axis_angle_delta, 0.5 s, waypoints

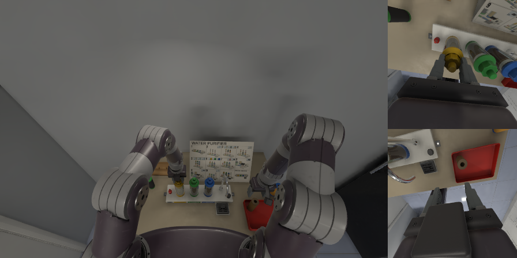R 332 -304 273, -1 0 -100, 0 -100 0, 59. L 436 91 200, -1 0 -100, 4 -100 0, 37. Base. Camera 26 -1 1018, 71 1 -70, 1 -100 0

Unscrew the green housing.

right position: 0.0 0.0 0.0
left position: -0.1 0.1 0.1; rotation: 0.03 0.04 -1.00 1.5; gripper: 5.3
base: 0.0 0.0 0.0
